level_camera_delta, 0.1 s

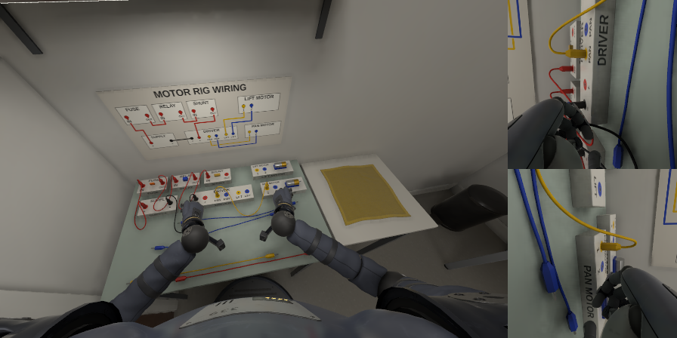R 149 639 338, 62 71 34, -48 0 88, 9, tips 18 30 106, 18 64 107, 7 43 74, -10 40 66, -22 39 59. L -263 636 270, -69 71 15, -21 0 -98, 6, tips 18 -31 106, 18 -62 108, 6 -43 74, -10 -40 66, -22 -39 59. Base. Camera 676, 0 78 63, 100 0 0

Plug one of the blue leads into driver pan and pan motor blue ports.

R501502500500500500501t500499500i500500500m500500499r500500500l500500500 L500502500500500500499t500500499i500500499m500500500r500500500l501500500 B500500500
